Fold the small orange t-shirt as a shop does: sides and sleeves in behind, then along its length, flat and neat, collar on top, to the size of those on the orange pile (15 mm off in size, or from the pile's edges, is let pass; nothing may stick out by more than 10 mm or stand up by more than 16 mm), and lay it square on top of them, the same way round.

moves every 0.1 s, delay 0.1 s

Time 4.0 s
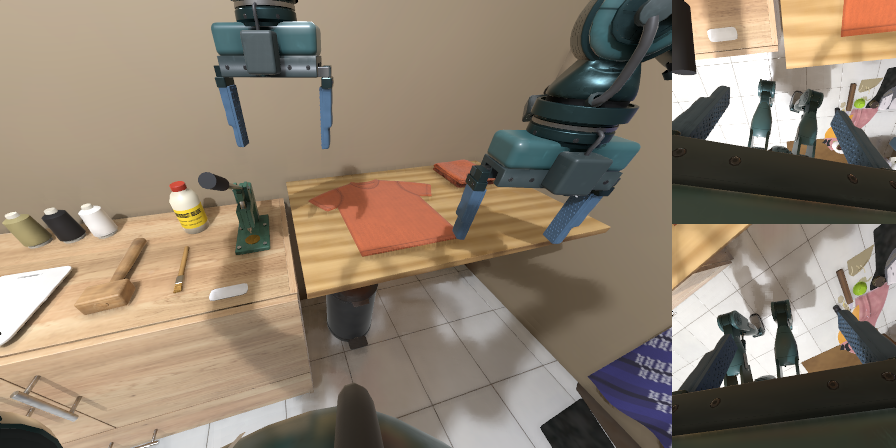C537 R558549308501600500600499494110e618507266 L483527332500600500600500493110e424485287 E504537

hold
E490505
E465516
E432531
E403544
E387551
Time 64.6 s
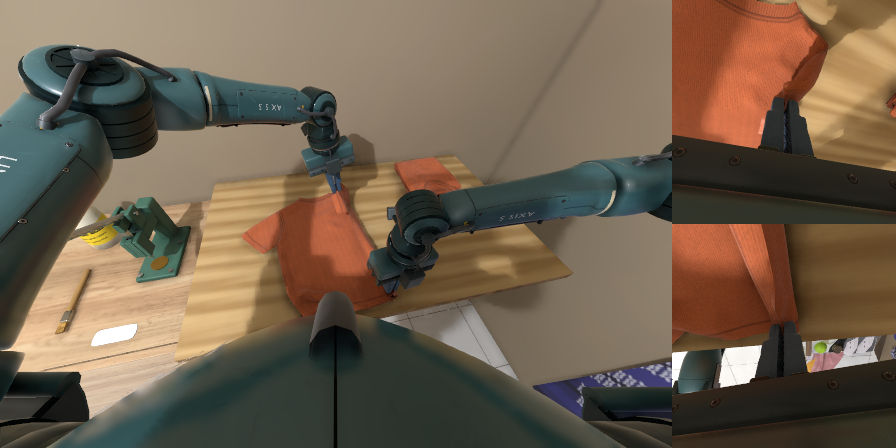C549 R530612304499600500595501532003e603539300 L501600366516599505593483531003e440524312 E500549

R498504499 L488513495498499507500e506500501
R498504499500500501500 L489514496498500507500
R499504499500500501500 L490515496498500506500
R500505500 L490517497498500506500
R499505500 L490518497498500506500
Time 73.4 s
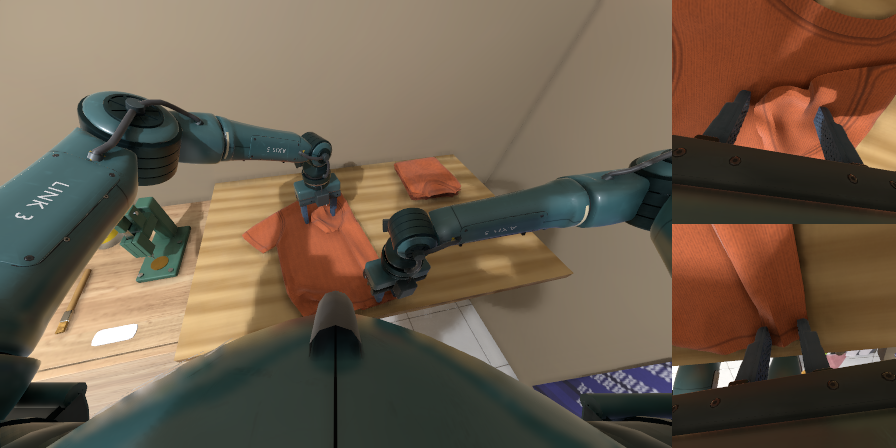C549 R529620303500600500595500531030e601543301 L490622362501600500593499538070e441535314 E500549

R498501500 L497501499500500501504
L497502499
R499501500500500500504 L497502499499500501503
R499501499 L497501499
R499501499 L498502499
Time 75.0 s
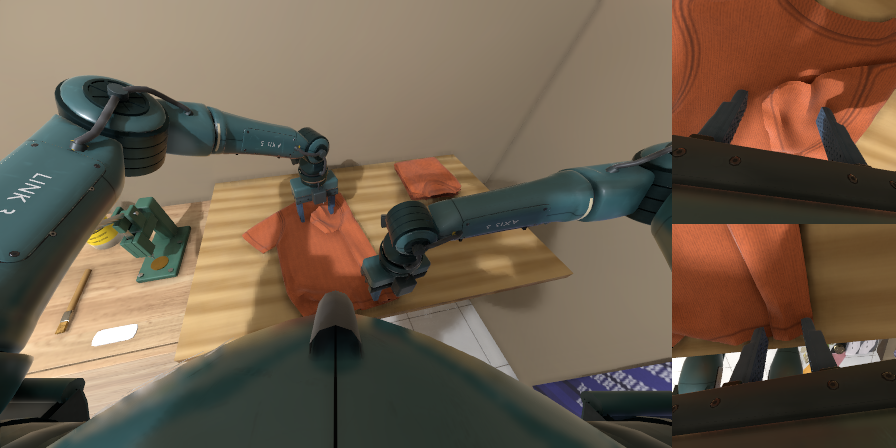C549 R527615303500600500595500531038e600541302 L488618361500600500592500538075e439531313 E500549

R483490495500496500497 L499496501499500500491
R473491493500493500500 L499497501
R465491490499492500500 L499497500500499500489
R463493490500491500500 L499497500
R464496490500491500496 L498498500500499500488
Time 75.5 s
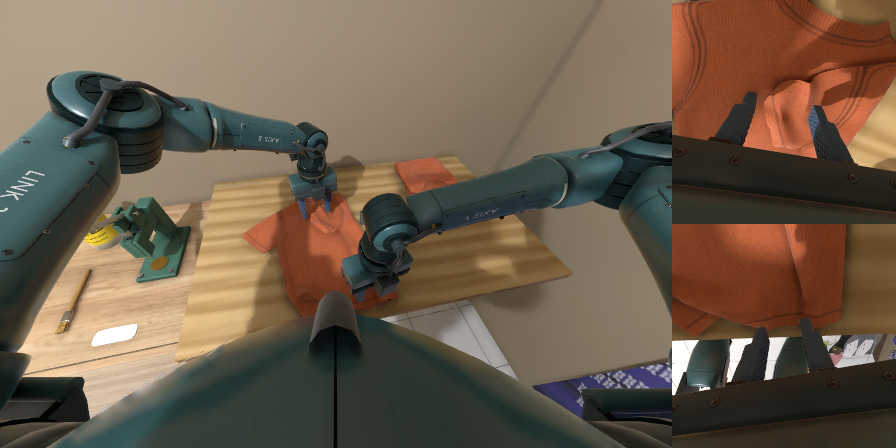C549 R516610300500600500592500540035e589539308 L487616361500600500592500538052e438530313 E500549

R466500491500491501500 L498498501500499500500
R468503492500490501500 L498498501500499500491
R470506493500490500500 L499498500500499500500
R472507493500491500500e469502505 L499499500500499500500
R479507494500493500500
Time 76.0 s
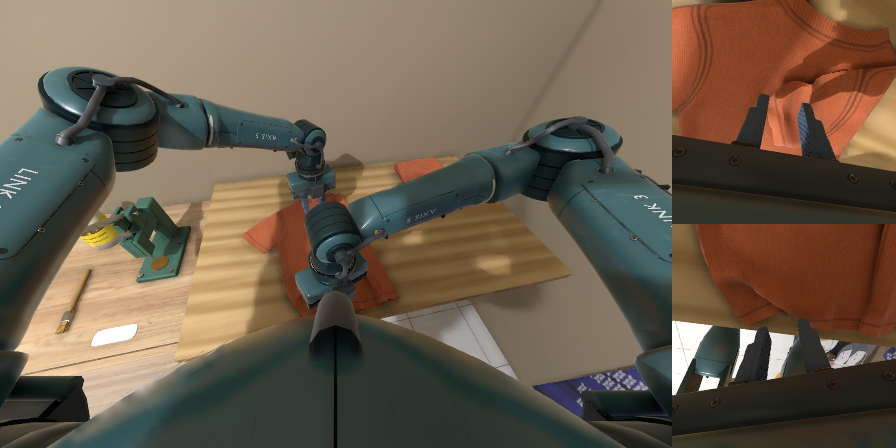C549 R498610295500600500583500555031e569541313 L486615361500600500592500540032e437529313 E500549

R486505496500495500497
R492502499 L500499500
L500500500500500500497
R500500500500500501500
hold
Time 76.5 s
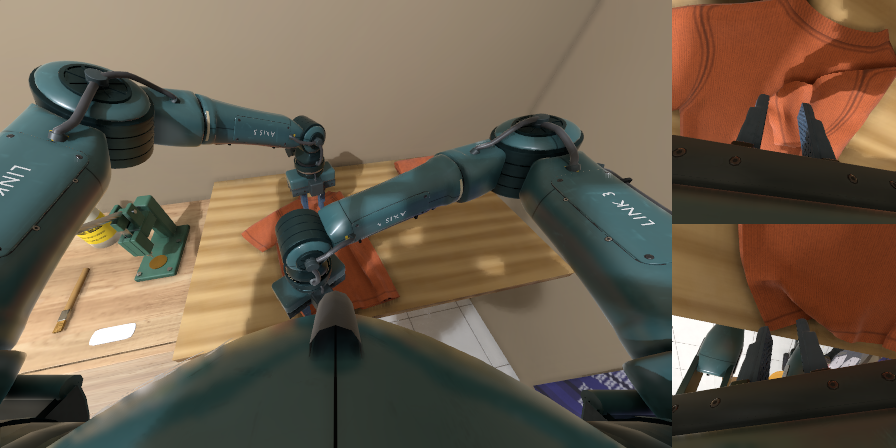C549 R491611293500600500579500562028e561540314 L486613361500600500591500541031e437528313 E500549

hold
hold
R499502500500499500500 L499502499500499500500
R498505500500498500500 L499504499500498500503
R498509500500498500500 L498507498500497500500
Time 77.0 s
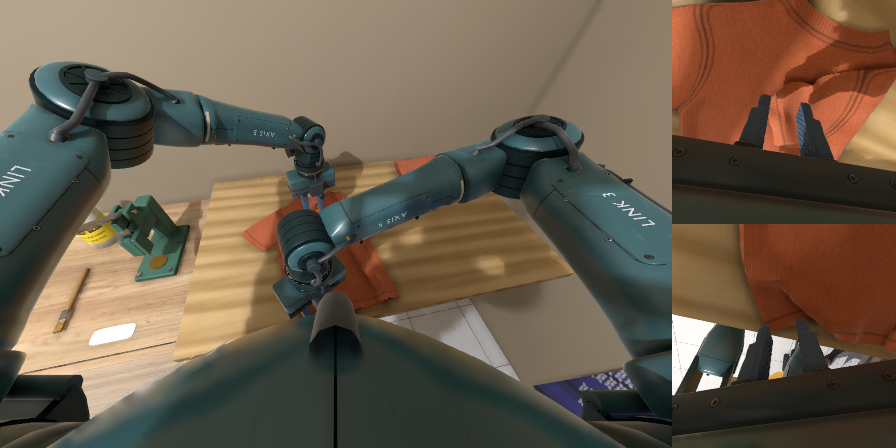C549 R491611293500600500578500563028e561541314 L486613361500600500591500542029e437528313 E500549

R497511501500497500500 L498508498500497500504
R497511501500497500500 L499508498500498500500
R498510500 L499507499500498500500
R499508499500499500500 L500506500
R499507500 L500505500
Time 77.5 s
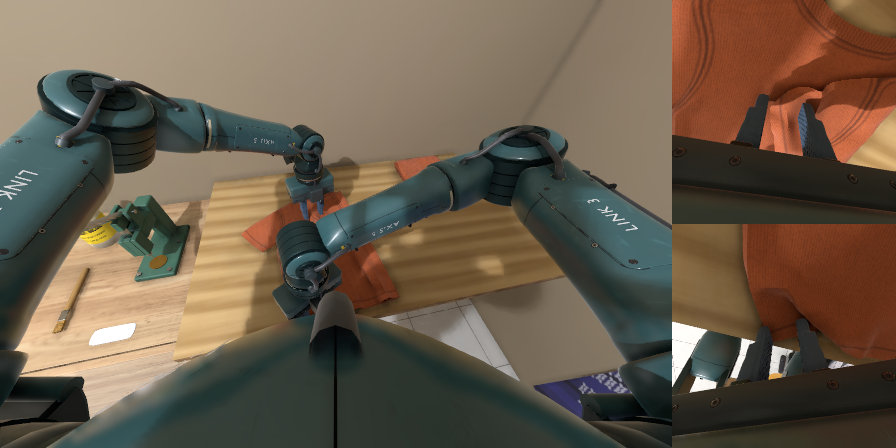C549 R490617293500600500576500566028e560544314 L485617360500600500589500546033e436530313 E500549

R500506501 L500505500
R500505500 L500505500
R500504500 L500503500
L500502500
R500502500500500500497 L500501500500500500497
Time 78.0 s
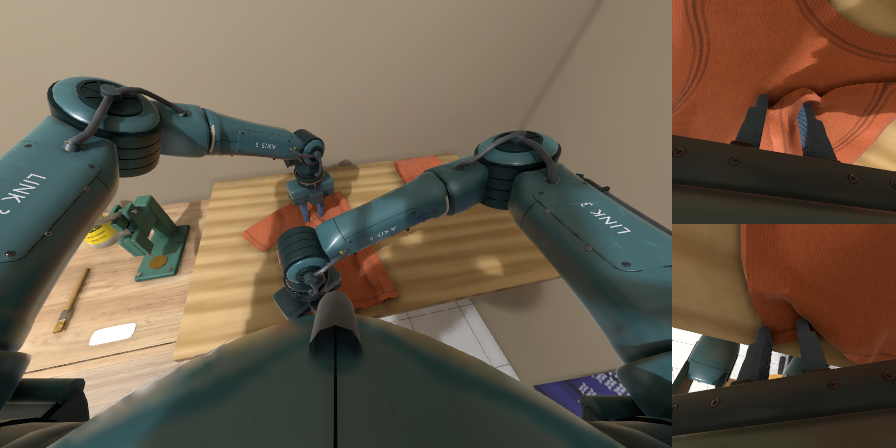C549 R489619293500600500575500566028e559545314 L485620360500600500589500546033e437531313 E500549

hold
hold
hold
R500502500500500500497 L500500500500500500497
hold
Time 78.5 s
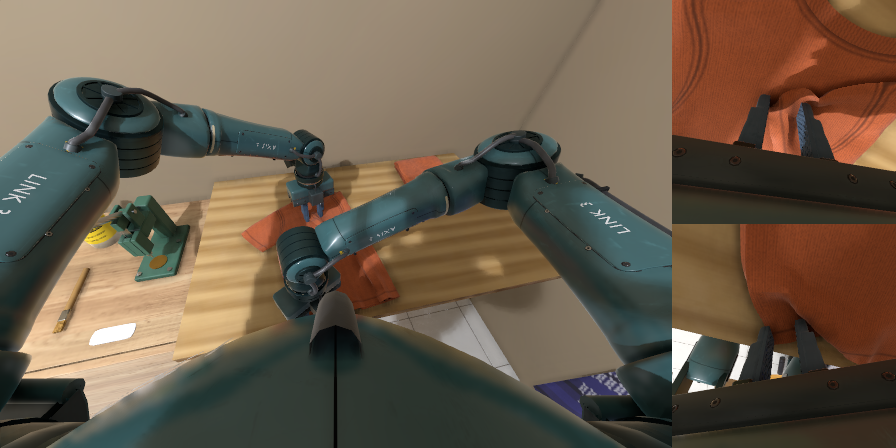C549 R489619294500600500575500566022e559545314 L485620360500600500589500546027e437531313 E500549

R500502500500500500497
hold
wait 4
R500502500500500501503
hold
hold
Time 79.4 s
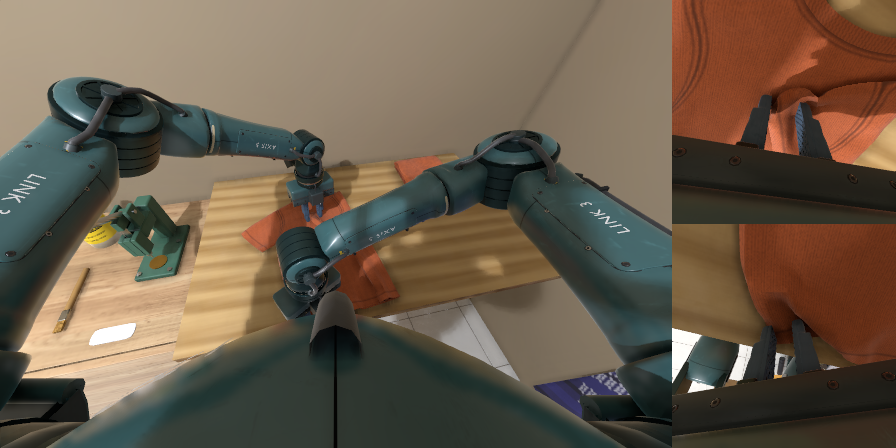C549 R489619294500600500575500566022e559545314 L485620360500600500589500546027e437531313 E500549

R501502500499500500497
hold
hold
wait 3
R500502499500500500503
hold
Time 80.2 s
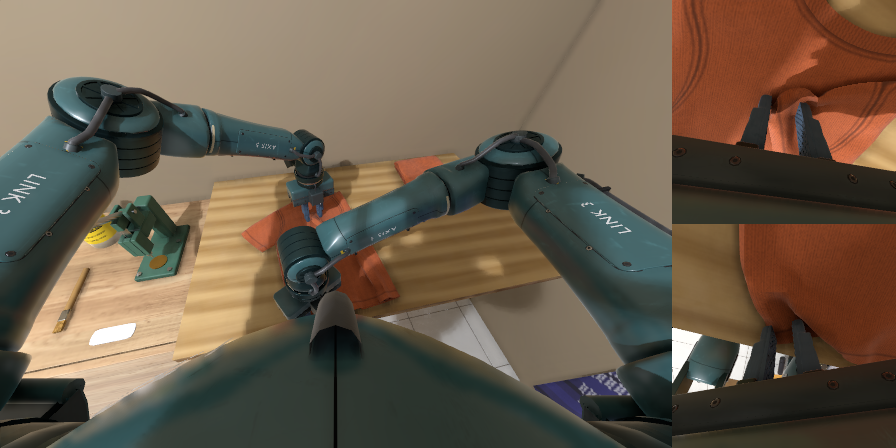C549 R489619294500600500575500566019e559545314 L485620360500600500589500546027e437531313 E500549

hold
R500502500500500500497
hold
hold
hold
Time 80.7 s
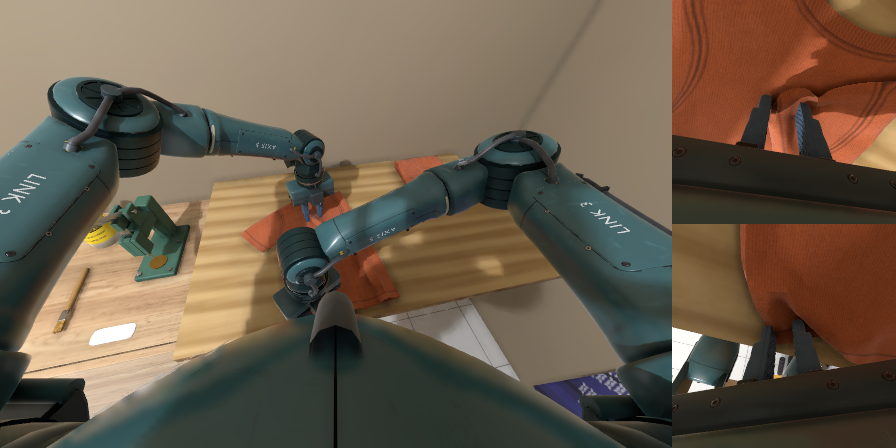C549 R489619293500600500575500566020e559545314 L485620360500600500589500546027e437531313 E500549

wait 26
R501502500500500500497 L499500500500500500497
R501502500500500500496
R500502500499501500509 L500500501500500500497
hold
R500502500500500500500 L500501500
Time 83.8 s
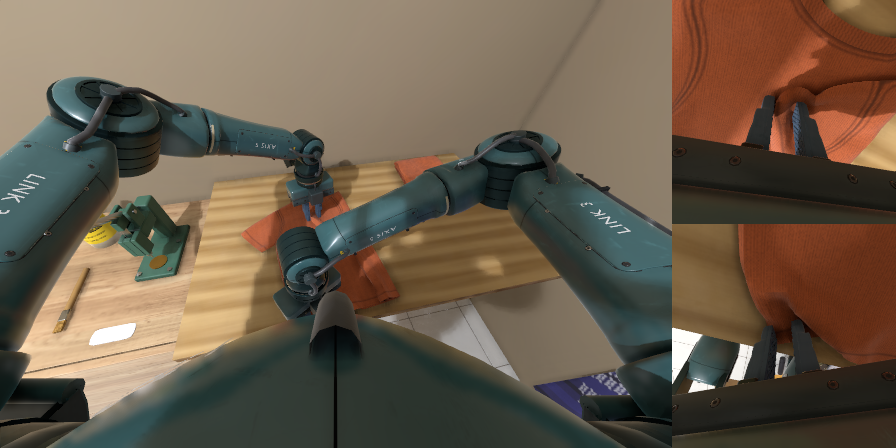C549 R489619293500600500575500566018e559545314 L485620360500600500589500546022e437531313 E500549

hold
R500502500500500500497 L500500500500500500496
R500502500500500500497 L500500500
R500502500500500500497
hold
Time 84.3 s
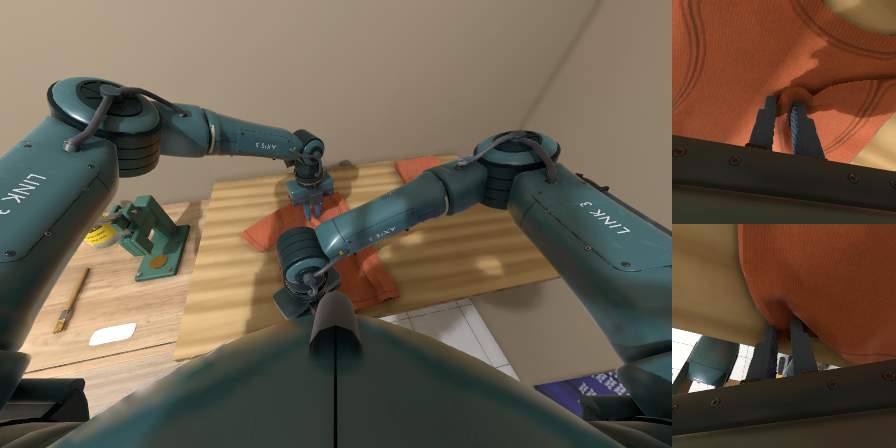C549 R489619293500600500575500566013e559545314 L485620360500600500589500546018e437531313 E500549

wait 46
L500500500500500500497
L500500500500500500497
hold
L500501500500500500497
hold
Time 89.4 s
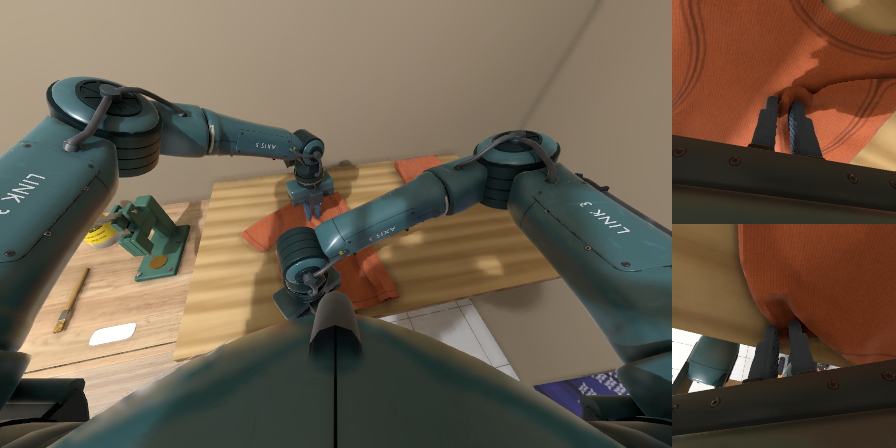C549 R489619293500600500575500566013e559545314 L485620360500600500589500546012e437531313 E500549

hold
R501502500500500500497 L500500500500500500497
hold
L500500500500500500503
hold
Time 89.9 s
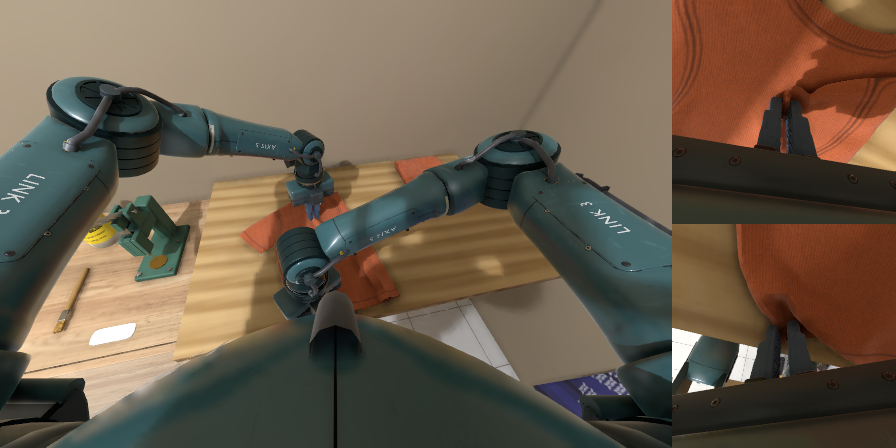C549 R489619294500600501575500566010e559545314 L485620360500600500589500546009e437531313 E500549

R500502500499500500497 L500500501500500500497
hold
R500502500500500500505
L500500500500500500503
hold
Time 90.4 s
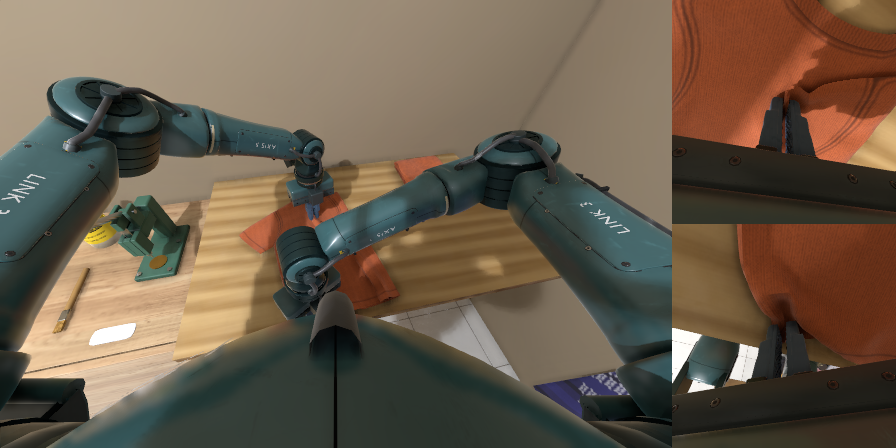C549 R489619294500600500575500566008e559545314 L485620360500600500589500546006e437531313 E500549

R500501500500500500497 L500500500500500500497
L500501500500500500497
hold
R501502500500500500505 L499500500500500500503
R501502500500500500495 L499500500500500500495
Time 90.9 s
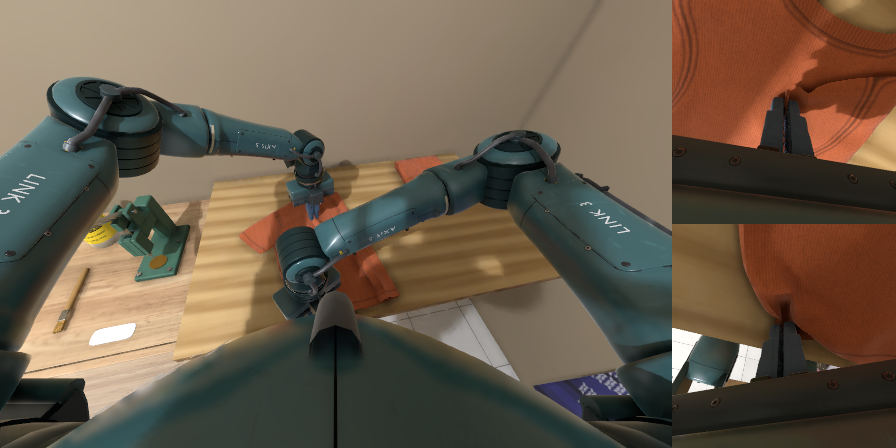C549 R489619294500600500575500566002e559545314 L485620360500600500589500546005e437531313 E500549

L500500500
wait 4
R500501500
hold
hold
hold
R500500499500501500500 L500499500
R500498499500502500500 L500498500499500501500
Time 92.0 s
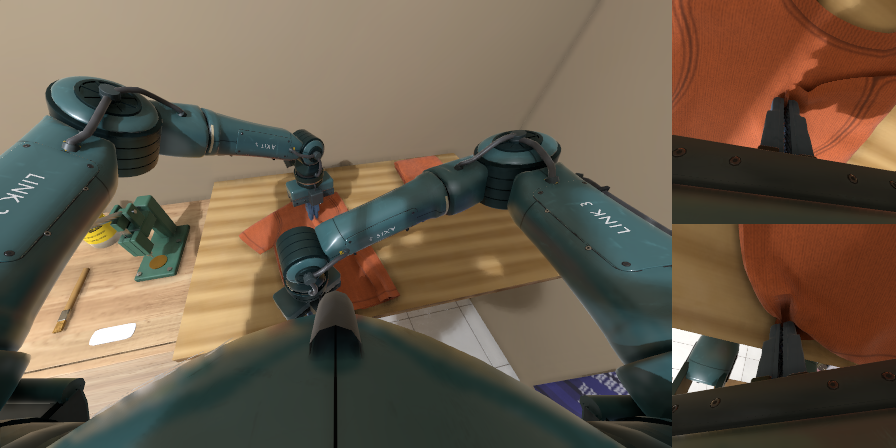C549 R489619294500600500575500566002e559545314 L485620360500600500589500546003e437531313 E500549

R499496498500503500500 L500496500499501501500
R498494498499504500500 L500494500499501502500
R498492498500505500500 L500493500499501502500
R498493498500505500500 L500493500499502502500
R498494497500505500500 L500493500499502502500
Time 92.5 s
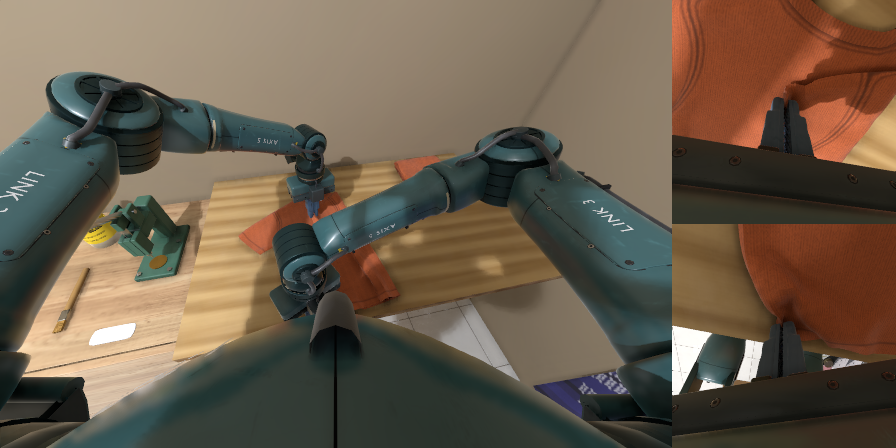C549 R489616293500600500580500560002e558544314 L485617360497600498590503544003e438530313 E500549

R498496497500505500500 L500494500499501502500
R498498497500505500500 L500495500499501502500
R498500496500506500500 L500495500499502502500
R498501496500506500500 L500495500499502502500
R498501496500506500500 L499496500499501502500
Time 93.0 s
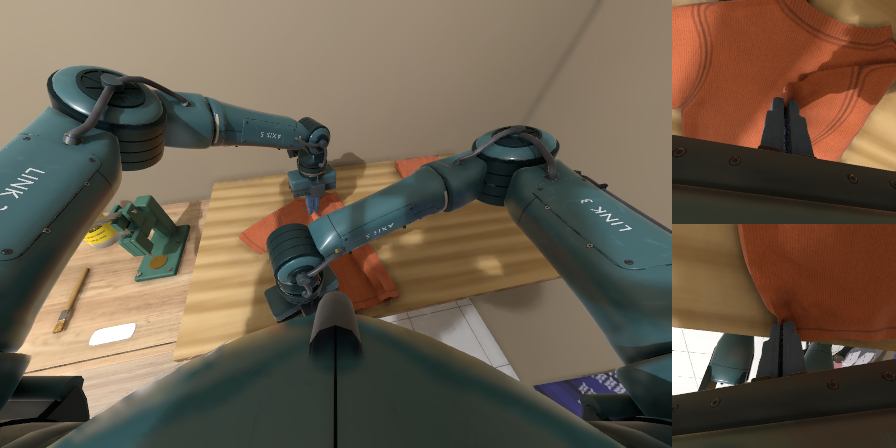C549 R488615291500600500585500552002e557544314 L485614360494600497591507541003e440529313 E500549

R498500496499507500500 L499496499499501502500
R497500495499507500500 L499496499499502503500
R497501495500507500500 L499496499499502503500
R497501496500507500500 L499497500499501502500
R498500496500506500500 L499498500499501502500
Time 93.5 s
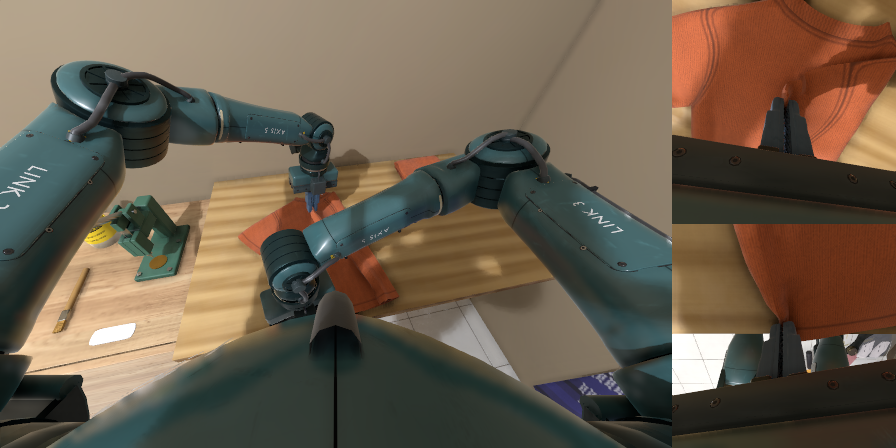C549 R486615288500600500591500541002e555545314 L485611360489599495591512539003e441528313 E500549

R498500497500505500500 L499498499
R499500497500503500500 L499498499500501501500
R499500498500502500500 L499499500500501501500
hold
L500500500
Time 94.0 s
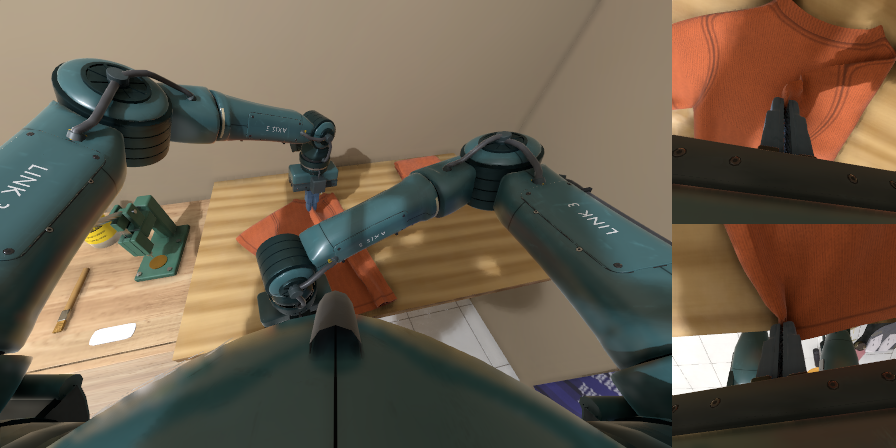C549 R486615287500600500594500535002e554546314 L484611360487599495592514537003e442527313 E500549

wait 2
L498499499500500500527
L496499498500500500537
L493499497
L490498497500500500533
L488495497500500498500
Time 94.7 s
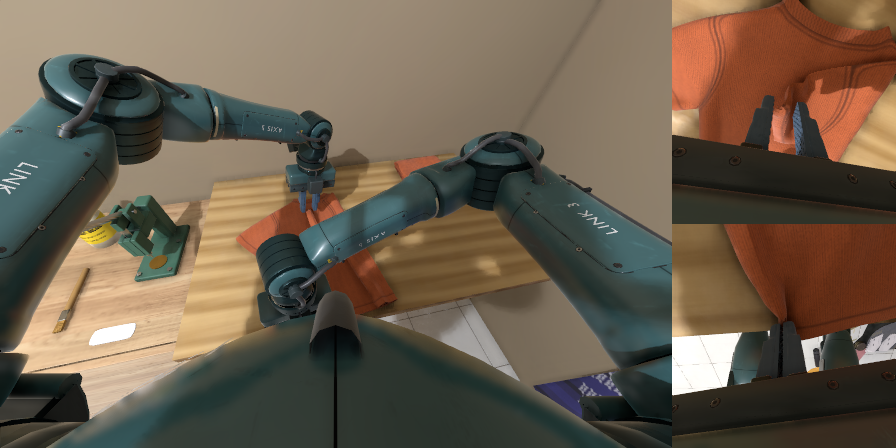C549 R486615287500600500594500535002e554546314 L482610359487599495592514537027e440526313 E500549

L487493495501500497519
L485492495502500496500
L483491495502500496500e475487493
L482493494501500496500e477488493
L480496493500500497495
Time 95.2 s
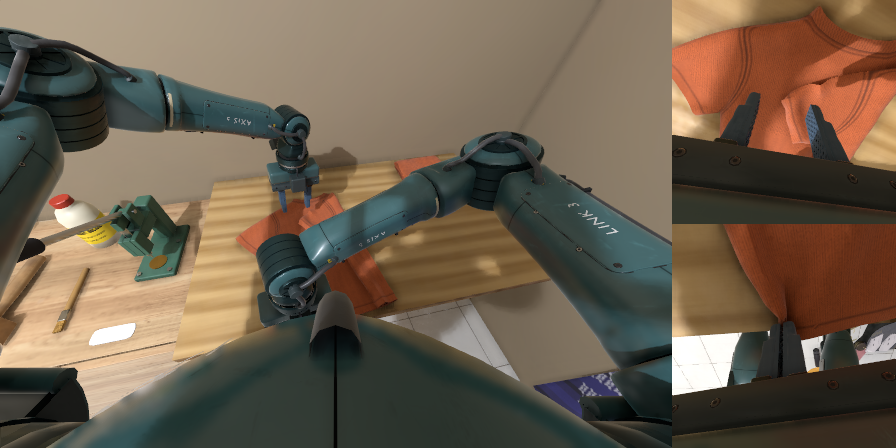C549 R486615287500600500594500535002e554546314 L474606356493600498592507538050e429521310 E500549

L477497492500500498500
R500501500 L474497491501500498496e470499490
L473497491501500498500
L473498491500500498497
L474499491500500499500e474502488
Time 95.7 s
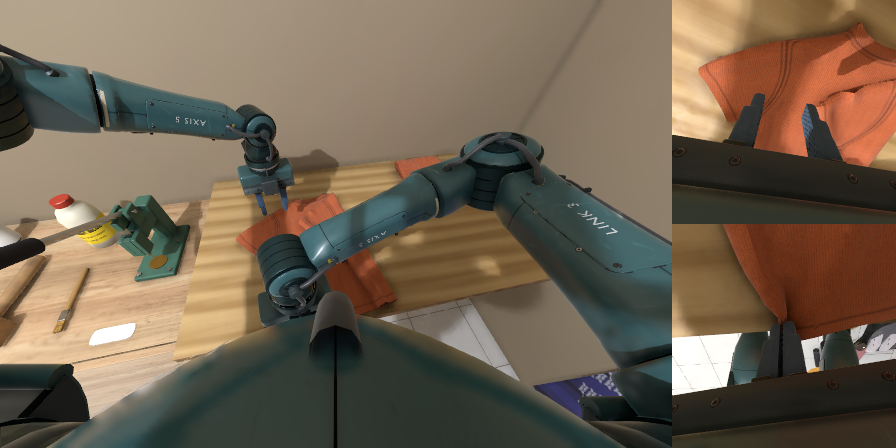C549 R486615287500600500594500535002e554546314 L461604352498600499593502538038e414518305 E500549

L476499492500500499497e473506487
L479499493500500499500e477506488
L482499494
L487499496500500500500
L491500498
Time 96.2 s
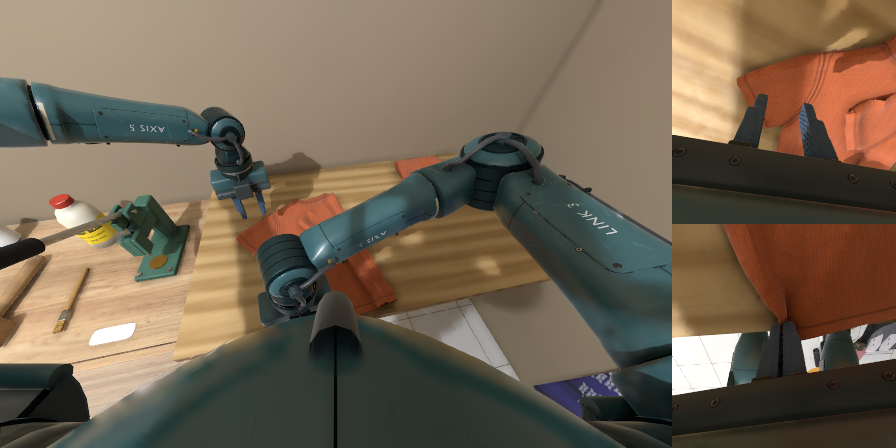C549 R486615287500600500594500535002e554546314 L449603348500600500593500538036e401520298 E500549

hold
L499500499
hold
hold
L498503499500500500497
